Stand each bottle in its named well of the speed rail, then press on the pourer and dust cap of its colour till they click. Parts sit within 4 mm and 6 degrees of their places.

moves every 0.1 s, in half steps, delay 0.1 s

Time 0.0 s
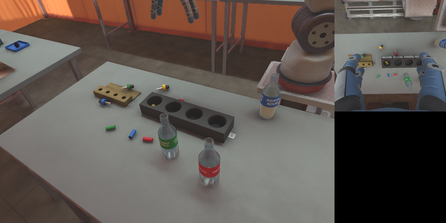C541 R497563450500600500584500446126t518426647i518574647m482574647r482426647e586476433

hold
R499502492t500504500i500496500m500496500r500504500
R497506480t500507500i500493500m500493500r500507500
R493514460t500510500i500490500m500490500r500510500
R490522440t500510500i500490500m500490500r500510500
R486528422t500509500i500490500m500490500r500510500
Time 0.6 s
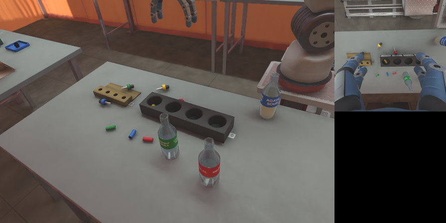C541 R496566442500600500584500446110t518437647i518563647m482563647r482437647e585476432

R486532411t500507500i500490500m500490500r500510500
R486532405t500505500i500489500m500489500r500511500
R486532405t500505500i500489500m500489500r500511500
R486534405t500506500i500489500m500489500r500511500
R486532405t500507500i500489500m500489500r500511500
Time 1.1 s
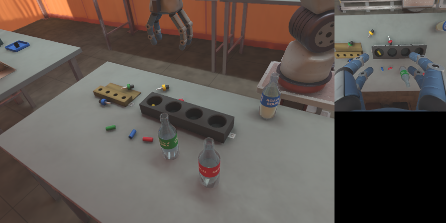C541 R492574420500600501584500446087t518446647i518549647m482549647r482451647e580477428

R484532406t500508500i500496500m500496500r500504500
R484532406t500508500i500496500m500496500r500504500
R486534405t500509500i500497500m500497500r500503500
R486534407t500501500i500492499m500492499r500508499
R486532407t500514498i500474495m500474495r500526495
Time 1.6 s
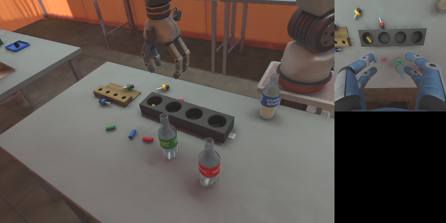C541 R488583394500600501584500446066t518458647i518540647m482540647r482460647e571480420

R486532405497500499500t500502500i500501500m500501500r500499500
R485532409t500501500i500507501m500507501r500493501
R488530417
R491522435
R494516455
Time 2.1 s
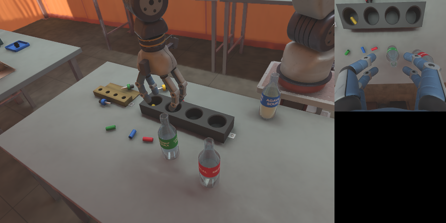C541 R485591370501600500584500446062t518461647i518538647m482538647r482462647e561486408

R497508475
hold
hold
hold
hold
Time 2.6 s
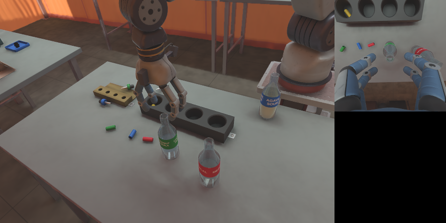C541 R484592366500600500584499446063t518461647i518539647m482539647r482461647e559488405

hold
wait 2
R497518499
R497540499501502502500
R497570499
R499586498
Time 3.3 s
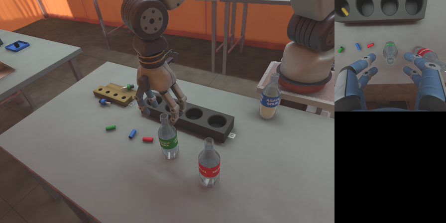C541 R484600366500600500584500445063t518461647i518539647m482539647r482461647e556490403

R499590498
R500574500
R501550502
R500526500
hold
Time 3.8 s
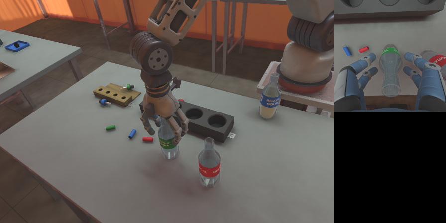C541 R484617366500600500584500445063t518461647i518539647m482539647r482461647e549495400

hold
hold
Rt500504500i500496500m500496500r500504500
Rt500507500i500493500m500493500r500507500
Rt500510500i500490500m500490500r500510500
Rt500511500i500489500m500489500r500511500
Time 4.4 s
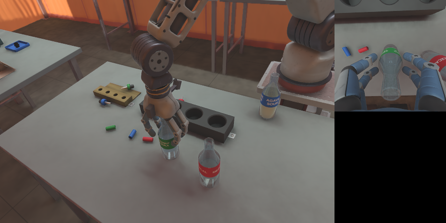C541 R484617366500600500584500445054t518465647i518535647m482535647r482465647e549496400

Rt500504499i500494499m500494499r500506499
Rt500514496i500479494m500480494r500520494
Rt500526490i500463484m500465485r500535485
Rt500534485i500454476m500457477r500543477
Rm500459478
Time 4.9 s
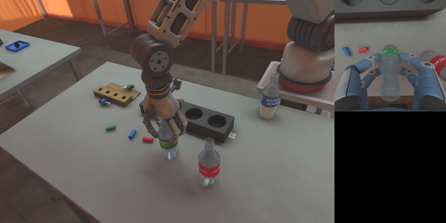C541 R484617366500600500584500445038t519473646i518527646m482525645r482475645e549496400

Rt499526489i500462483m500466485r500534484
Rt499522492i500467487m500471489r500529489
Rr500529488
Rm500471488
hold
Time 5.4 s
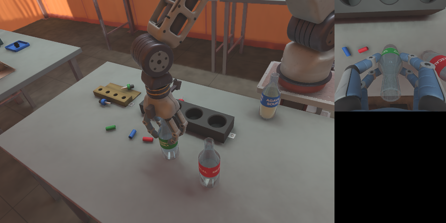C541 R484617366500600500584500445038t519474646i518528646m482525646r482476645e549496400

hold
hold
hold
R501484502
R503466503
R513446506
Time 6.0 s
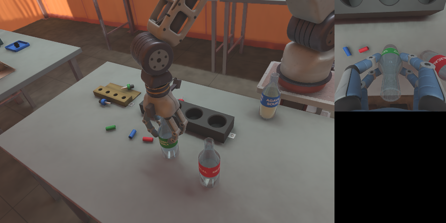C541 R484615366500600500584500445038t519474646i518528646m482525646r482476645e549495400

R526434512t499524491i500465485m500469487r500531487
R548428525t499527489i500461482m500465484r500535484
R564434534t499530487i500457478m500461480r500539480
R579448541t499531485i500455476m500459478r500541478
R588464546
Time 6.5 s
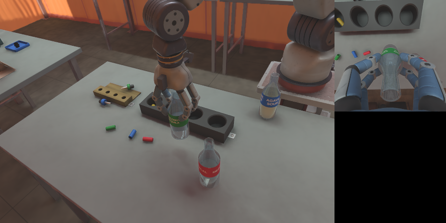C541 R495599372499600500584501445037t519474646i518527646m482525645r482476645e563486407

R593482549t499531486
R590498547
R580514543
R566524535
R545526524
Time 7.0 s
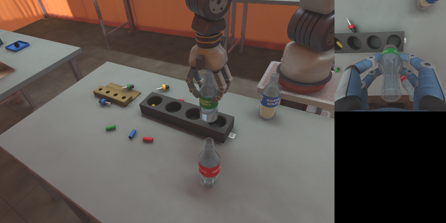C541 R520599385499600500584500445037t519474645i518527646m482525645r482476645e585477418

R526520514
R511510507
hold
hold
hold
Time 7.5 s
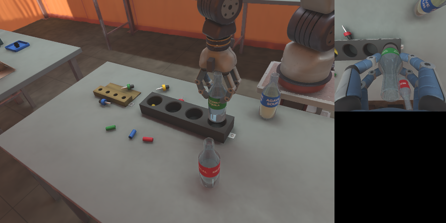C541 R523602387500600500584500445037t519474645i518528646m482525645r482476645e586476419

hold
hold
R499500498
hold
hold
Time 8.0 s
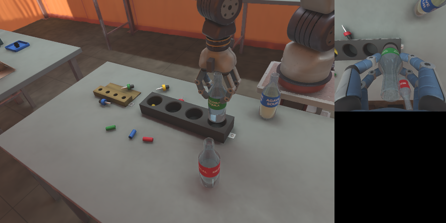C541 R523602386500600500584500445037t519474645i518528646m482525645r482476645e586476419

hold
hold
hold
hold
R500506500i501455476m501459479r501540479
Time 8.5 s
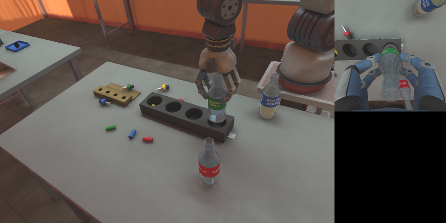C541 R523602386500600500584500445037t519474645i518528646m482525645r482476645e585476419

R500512500
R500522500
R501530502500498500500i501455476m501459479r501540479
R500540500i501455476m501459479r501540479
R500542500i501455476m501459479r501540479
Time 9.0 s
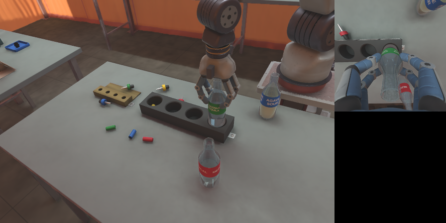C541 R523608387500600500584500446037t519474645i518527646m482525645r482476645e582477417

R500538500i501455476m501459479r501540479
R501528502i501455476m501459479r501540479
R500516500i501455476m501459479r501540479
R500508500i501455476m501459479r501540479
Ri501455476m501459479r501540479
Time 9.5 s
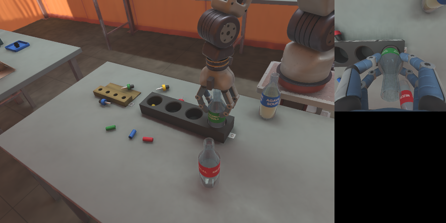C541 R523616386500600500584500446037t519474645i518527646m482525645r482476645e575480413

Ri501455476m501459479r501540479
Ri501455476m502459479r502540479
Ri502455476m502459479r502540479
R500500500t499524491i501464484m501468486r501532486
Rt500508498i500487497m500488497r500512497
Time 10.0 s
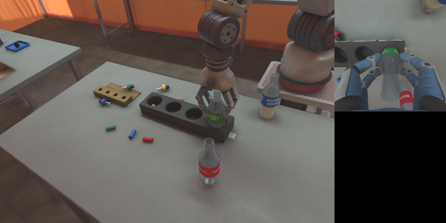C541 R523616386500600500584500446037t519474645i518527646m482525645r482476645e575480413

Rt500499500i500500501m500500501r500500501
Ri500501500m500501500r500499500
hold
Rt500500499i500500499m500500499r500500499
Rt500498500i500502500m500502500r500498500
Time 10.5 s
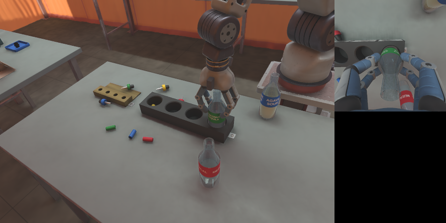C541 R523616386500600500584500446042t519472646i518530646m482527646r482473646e575480413

Rt499493500i500506500m500508500r500492500
Rt499488500i500511500m500514500r500486500
Rt499490500i500509500m500511500
Rt500495501i500505501m500506501r500493501
Rt500500501i500501500r500498501
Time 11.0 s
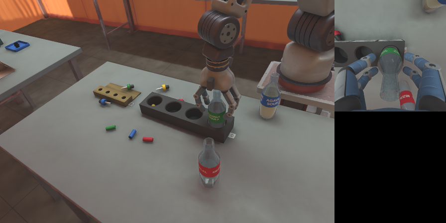C541 R523616386500600500584500446063t518460646i518539646m482539646r482461646e575480413

hold
Rr500501500
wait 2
R500486500
R500470500
R500444500
R499424498
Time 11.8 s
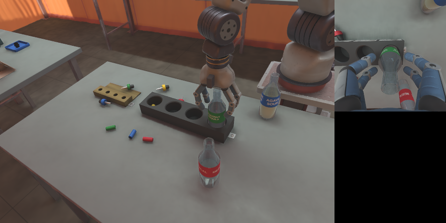C541 R523612387500600500584500446063t519461647i518540646m482540647r482461647e580478416

R497412493500504500500
R496416484500508500500
R492434467499514498500
R485458448499522498500
R480484429500530500500
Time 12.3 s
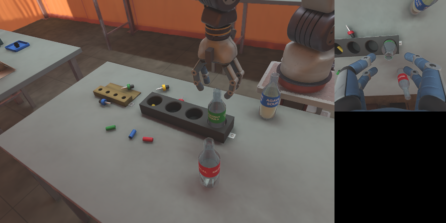C541 R522593383499600499581500441063t519461647i518540646m482540647r482461647e590475420

R478498419500536500500
R477506415500538500500
R477504415500538500500
R478504412500536500500
R477504415498536501500
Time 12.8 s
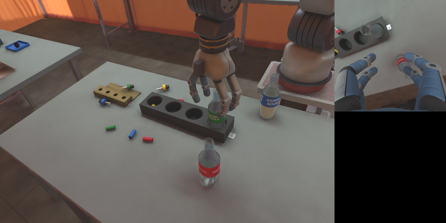C541 R517591362500600500558501419063t519461647i518540646m482540647r482461647e581479410

R479504420498534501500
R482504430498532501500
R487504447500524500500
R492502467500514500500
R496500482497506499500
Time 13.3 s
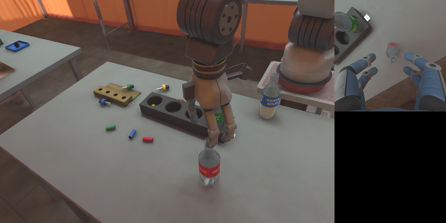C541 R512592342499600500532501405063t519461647i518540646m482540647r482461647e573484398

hold
R501500502500500500500
R501500502
hold
hold
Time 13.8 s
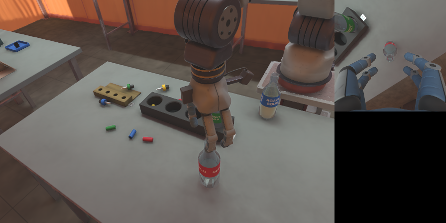C541 R511592340500600500530500404063t519461647i518540646m482540647r482461647e572485397

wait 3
R500520500
R500542500
R499570498
R500588500
R500592500500502500500
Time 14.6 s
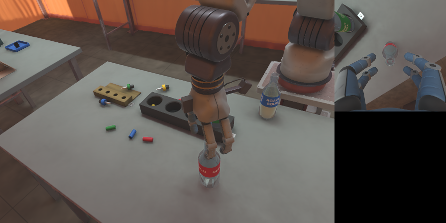C541 R511600340500600500530500405063t519461647i518540646m482540647r482461647e569487394

R501576502
R500550500
R500526500
hold
hold
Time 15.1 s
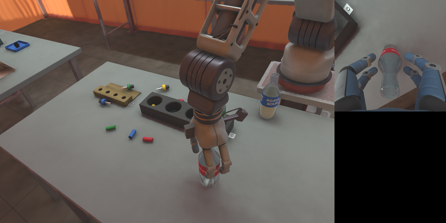C541 R511617340500600500529500404063t519461647i518540646m482540647r482461647e562492388

R500500500t500502500i500498500m500498500r500502500
Rt500505500i500495500m500495500r500505500
Rt500508500i500491500m500491500r500509500
Rt500510500i500489500m500489500r500511500
Rt500511500i500488500m500488500r500511500
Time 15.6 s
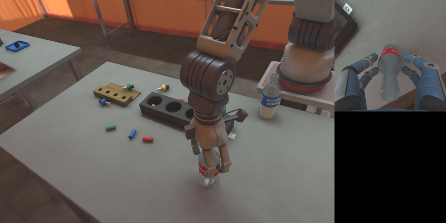C541 R511618340500600500529500404051t519467647i518534646m482534647r482466647e562493388

Rt500509498i500488498m500488497r500512498
Rt500519493i500473490m500473490r500527490
Rt500524490i500466485m500467485r500532486
Rt500523491i500467486m500469487
Ri500468487r500530488
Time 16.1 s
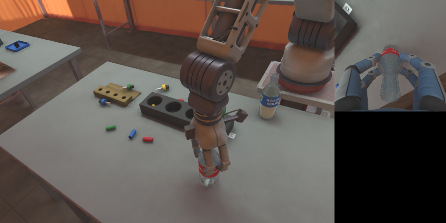C541 R511618340500600500529500404037t519474646i518527646m482525646r482475645e562493388

hold
hold
hold
hold
R500496500
hold
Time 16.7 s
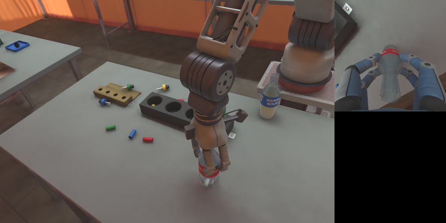C541 R511618340500600500529500404037t519474646i518527646m482525646r482475645e562493388

hold
hold
R500486500
R499472503
R492458512
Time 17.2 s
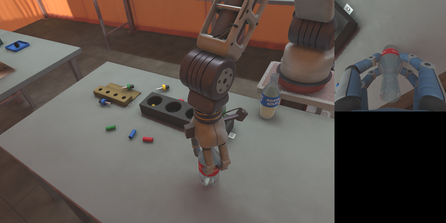C541 R511615340500600500529500404037t519474646i518527646m482525646r482475645e564491389

R481452524500502500500t499523491i500466485m500468486r500532486
R469456542500504500500t499527489i501461482m501464483r501536483
R459466560500506500500t499530487i501458479m501460480r501540480
R456478576500508500500t499531486i501456477m501458478r501541478
R459482586500508500500
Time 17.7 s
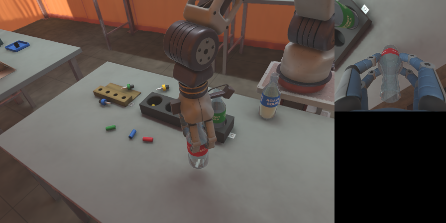C541 R502605353500600500525500403036t519474646i518527646m482525645r482475645e564488398

R469486593500508500500m501458478r501541478
R480486595500508500500
R493484596501506502500
R504484597503506501500
R517484596502508499500
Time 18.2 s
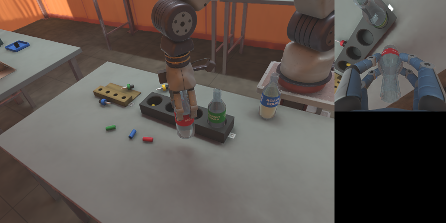C541 R498602378499600499518500402036t519474646i518527646m482525645r482475645e567483411

R527488590502508499500
R531494578500508500500
R529502562500506500500
R522508541
R513508523502502499500
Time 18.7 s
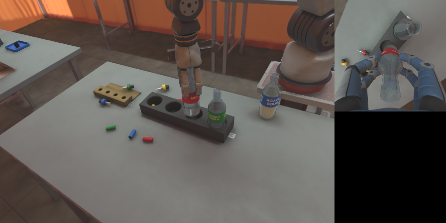C541 R505601396499600499513499401036t519474646i518527646m482525645r482475645e574479419

R505504509
hold
hold
hold
hold
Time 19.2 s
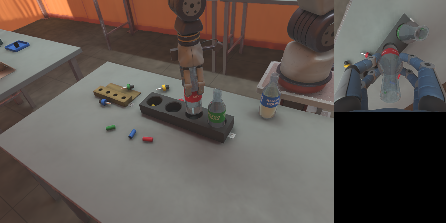C541 R506602398500600500512500401036t519474646i518527646m482525645r482475645e575479420

hold
R500500500
Ri501456477m501458479r501541479
R500500500i501456477m501458479r501541479
Ri501456477m501459479r501541479
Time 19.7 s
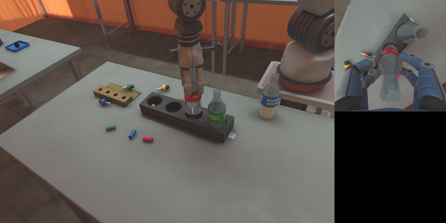C541 R506602398500600500512500401036t519474646i518527646m482525645r482475645e575479420

Ri501456477m501459479r501541479
Ri501456477m501459479r501541479
Ri501456477m501459479r501541479
Ri501456477m501459479r501541479
Ri501456477m501459479r501541479
